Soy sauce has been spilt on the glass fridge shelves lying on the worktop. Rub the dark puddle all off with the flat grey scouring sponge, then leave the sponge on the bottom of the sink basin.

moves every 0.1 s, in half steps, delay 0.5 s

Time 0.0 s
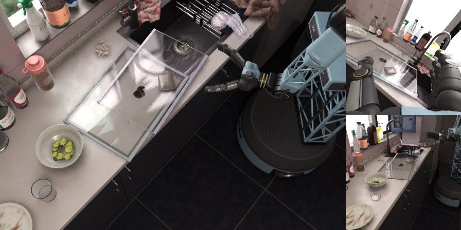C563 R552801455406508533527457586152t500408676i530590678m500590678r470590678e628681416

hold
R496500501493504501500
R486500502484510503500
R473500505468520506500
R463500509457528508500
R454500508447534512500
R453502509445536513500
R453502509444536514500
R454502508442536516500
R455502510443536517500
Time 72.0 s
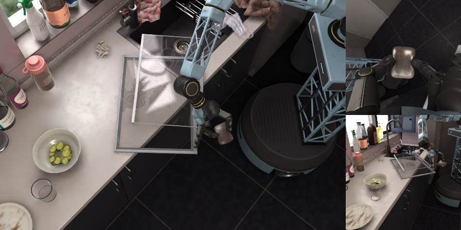C563 R560848405558573464418554479040t500467676i530623658m500531678r470610669e568739518

R424500473500516503500e493524474
R424500476500516503500e495518473
R422498477500516506500e494516471
R421498476500516506500e495518470
R422498477501516504500
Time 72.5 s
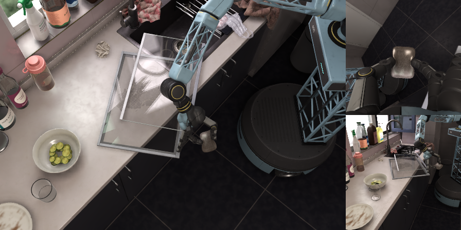C563 R543848396552574457416553489040t500467676i530623658m500531678r470610669e566743511

R425498478501514504500
R434498478500512506500
R440498480500512506500
R450500485501510504500
R457498487501508504500
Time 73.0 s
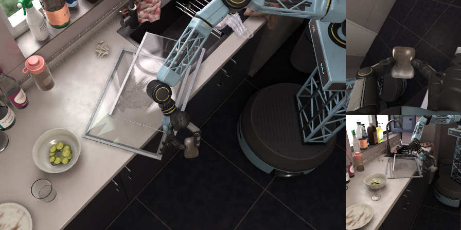C563 R525848389546573450415553501040t500467676i530623658m500531678r470610669e564749503

R468500491
R474498494498504504500
hold
hold
hold
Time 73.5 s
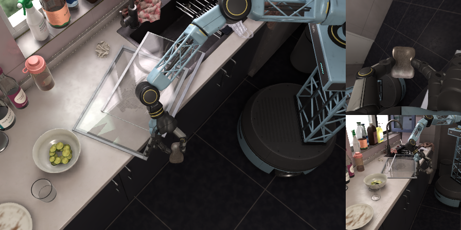C563 R511848384541574446416553509040t500467676i530623658m500531678r470610669e563754493

hold
hold
hold
hold
hold
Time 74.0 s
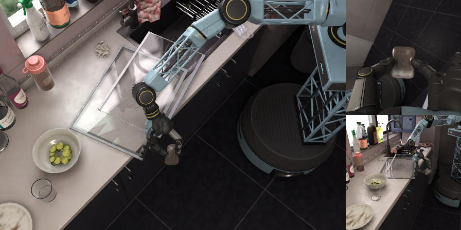C563 R507848382539573445416553510040t500467676i530623658m500531678r470612667e563756490

hold
hold
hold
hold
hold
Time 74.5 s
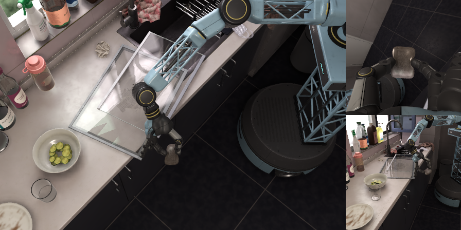C563 R507848382539574445415552510040t500467676i530623658m500531678r470614666e563756490

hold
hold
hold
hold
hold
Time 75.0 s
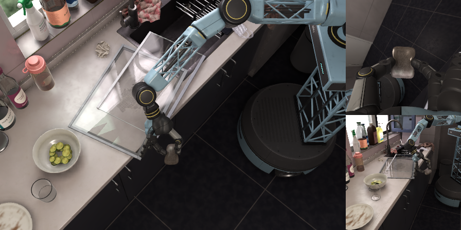C563 R507848383539574445415552510040t500467676i530623658m500531678r470615666e563756490

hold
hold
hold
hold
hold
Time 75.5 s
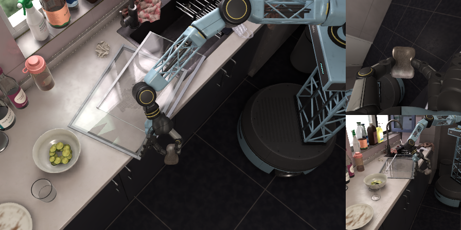C563 R507848383538574445415552511040t500467676i530623658m500531678r470616665e563756490

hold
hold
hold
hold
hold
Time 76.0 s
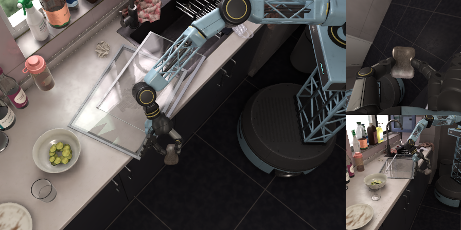C563 R507848383538574445415552511040t500467676i530623658m500531678r470616664e563756490

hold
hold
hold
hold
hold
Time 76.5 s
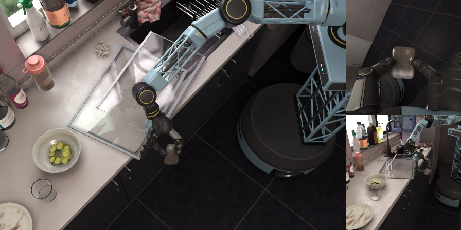C563 R507848383538574445415552511040t500467676i530623658m500531678r470617664e563756490

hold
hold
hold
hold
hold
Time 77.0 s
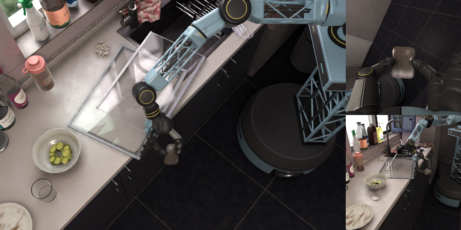C563 R507848383538574445415552511040t500467676i530623658m500531678r470617664e563756490

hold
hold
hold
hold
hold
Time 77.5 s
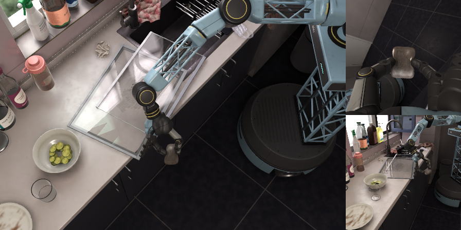C563 R507848383538574445415552511040t500467676i530623658m500531678r470617664e563756490

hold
R504480499
R510460499e502470514
R517440520503504503500e503444543
R523440548505508503500
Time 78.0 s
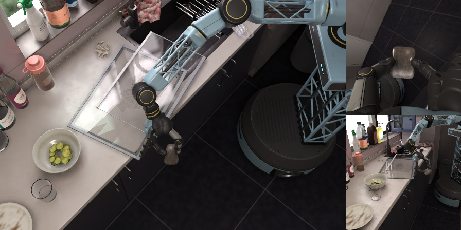C563 R507848383538574445415552511040t500467676i530623658m500531678r470617663e563756490

R521458582507512505500
R519484605508514506500
R517504615507516508500e526440607
R517506618507516508500e531444603
R519504616508516506500e534448595
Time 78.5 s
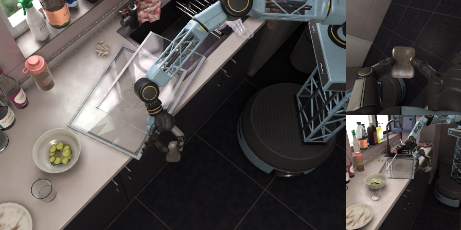C563 R509840385537575445415551513040t500467676i530623658m500531678r470617663e564750494

R519504616509516508500
R519506616509514508500
R517506618509514508500
R517506615508516506500e545450567
R517506615509516508500e546454566
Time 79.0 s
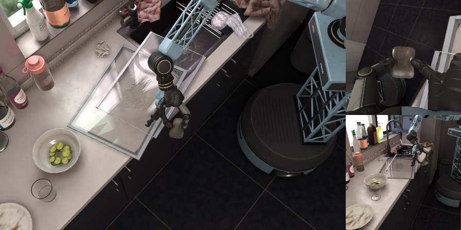C563 R514837411524580446414544527040t500467676i530623658m500531678r470617663e570732519

R517506615509516508500
R517506615509516508500
R517506615508516506500
R517506615508516506500e552460548
R517506615509516508500e552462545
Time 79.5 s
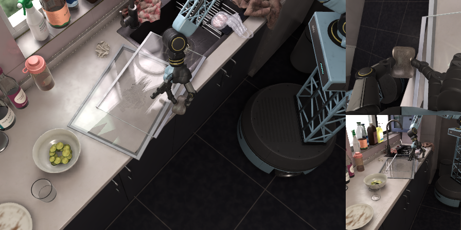C563 R518839440511585449417536542040t500467676i530623658m500531678r470617663e580717538

R517506612509516508500
R517506615509514508500
R517506615509516508500
R517506615509516508500
R519506613509516508500e549474535
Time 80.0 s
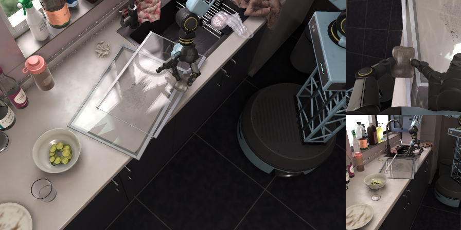C563 R522841469498589455421527556040t500467676i530623658m500531678r470617663e593706553

R517508615509516508500e549478535
R517508615509516508500e546478529
R517506612509516508500e544478523
R517506612509516508500e541480523
R517506615508516506500e540482521
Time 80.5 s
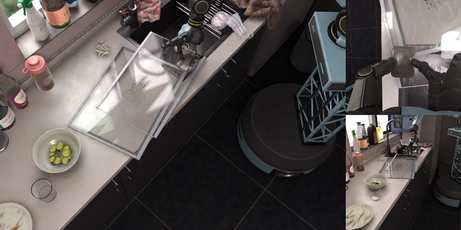C563 R526842497486592463428517568040t500467676i530623658m500531678r470617663e606697561

R517510615508516506500e537488521
R513518607509516508500
R511532596509514508500
R500556564505510506500
R490576535
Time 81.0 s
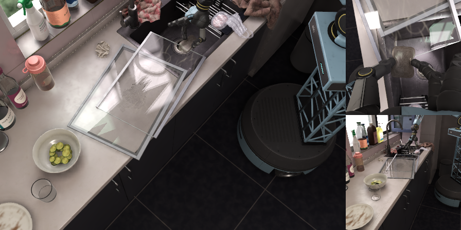C563 R530844526475593472438507578040t500467676i530623658m500531678r470617663e618692569

R485586510
R484586500
R485586495
R486586496
R485586497
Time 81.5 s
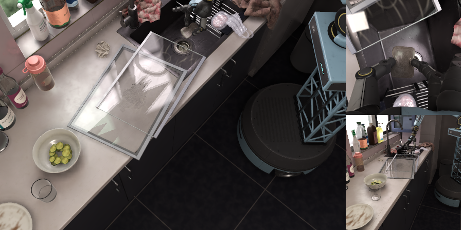C563 R532853549467592480447499585040t500467676i530623658m500531678r470617663e623694575

R486584496
R485584497
R485584497
R485584497
R486582496501502502500
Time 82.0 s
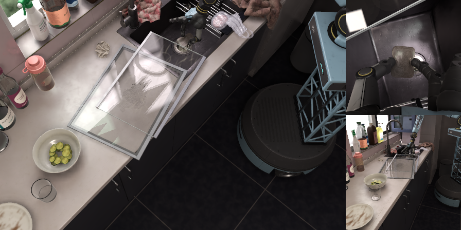C563 R529875549468593480447500585040t500467676i530623658m500531678r470617663e611710577

R487570498
R492552499
R494528500
hold
hold
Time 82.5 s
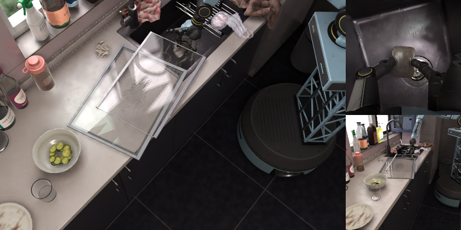C563 R525896548468593480447500585040t500467676i530623658m500531678r470617663e602728576

hold
hold
hold
R503504497
R506508498
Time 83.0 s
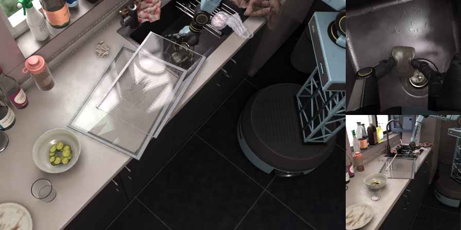C563 R523906548467592481447499585040t500467676i530623658m500531678r470617663e598739575

R507510496499500498500
R506508498
R505508496500500497500
R503510497
R502512499
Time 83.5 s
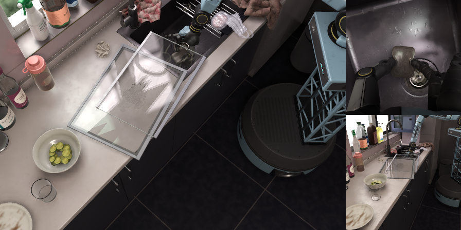C563 R523906548467592481447499585040t500467676i530623658m500531678r470617663e597738575

R501512502
R500496500
hold
hold
hold
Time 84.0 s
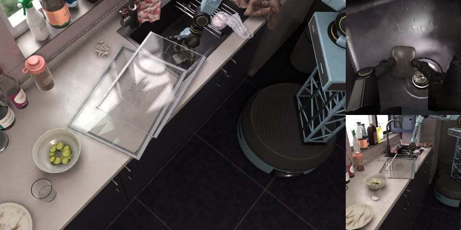C563 R525908547468593481447500585040t500467676i530623658m500531678r470617663e597740575

hold
hold
R499502498
R499506498498498501500
R499508498
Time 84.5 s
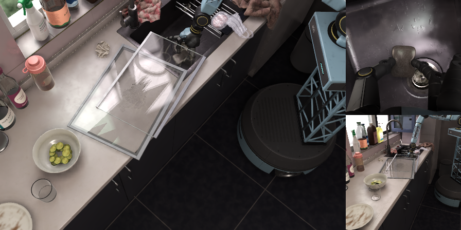C563 R525908547468593481447500585040t500467676i530623658m500531678r470617663e597740575

R500510500
R500510497
R502512499
R501508502
R500506500
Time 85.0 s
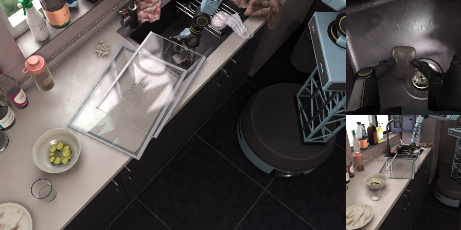C563 R524909547468593480447500585040t500467676i530623658m500531678r470617663e597741575

R500500500
hold
hold
hold
hold
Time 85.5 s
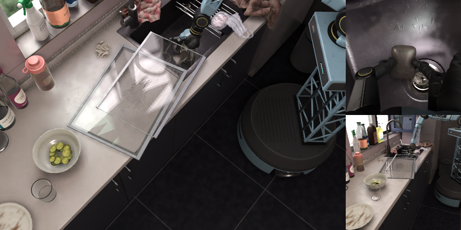C563 R524911547468593480447500585041t500467676i530623658m500532679r470617663e597743576

hold
Rt500501499m500498499
Rt500496500m500503500r500506494
Rt500487500i500501499m500512500r500507494
Rt500482500m500516500
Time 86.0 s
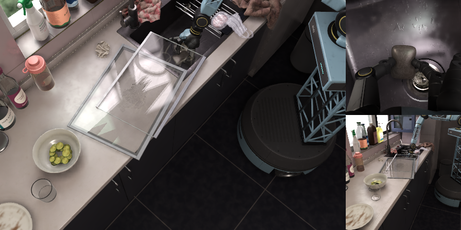C563 R524911547468593480447500585041t500467676i530623658m500532679r470617663e597743576

Rt500484499m500515499
Ri500502498r500505496
Rt500496500m500504500
hold
Ri500503497m500499500r500501499
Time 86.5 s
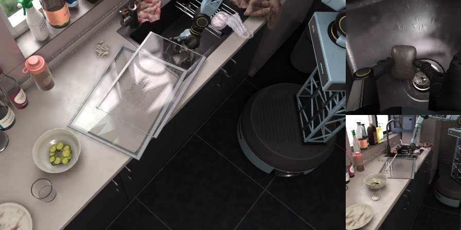C563 R524911547468593480447500585057t500459676i530623658m500540679r470619662e597743576

hold
hold
hold
hold
hold
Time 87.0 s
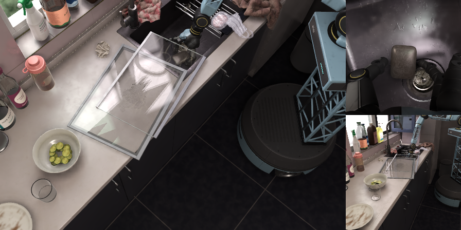C563 R524911547468593480447500585081t500447676i530623659m500551678r470625657e597743576

hold
hold
R500482500
R500462500500502500500
R501440502
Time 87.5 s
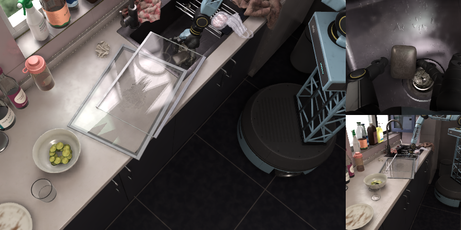C563 R524911547468593480447500585080t500447676i530622659m500551678r470625657e597743576

R506430500
R510412502
R514396501
R515388503499500498500
R517388504
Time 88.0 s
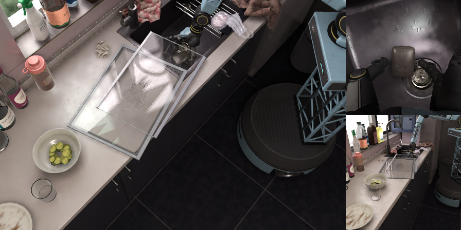C563 R524906547468593480448500585080t500447676i530622659m500551678r470625657e597740576

R518390506
R517388504
R518390503
R517390504e565422502
R515394503e567430501
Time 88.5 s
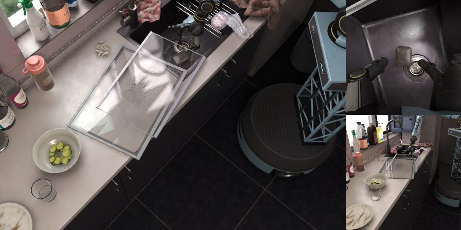C563 R527882548468593481448500585080t500447676i530622659m500551678r470625657e604719575

R515400505e565436499
R513422502e551452498
R508444501e537468500
R503472500e521486503
Re508498503
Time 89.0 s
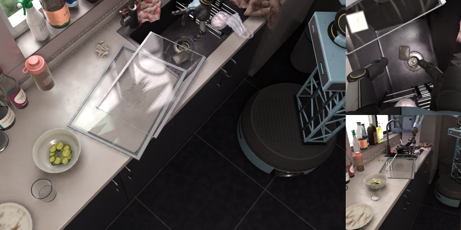C563 R532854549468593481448500585080t500447676i530622659m500551678r470625657e618697573

hold
hold
hold
hold
hold
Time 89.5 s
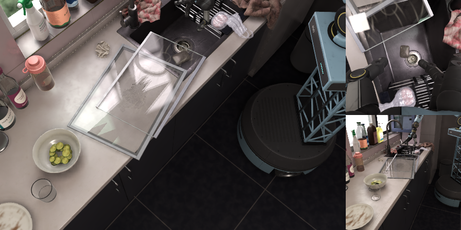C563 R534839549468593480448500585080t500447676i530622659m500551678r470625657e629685572

hold
hold
hold
hold
hold
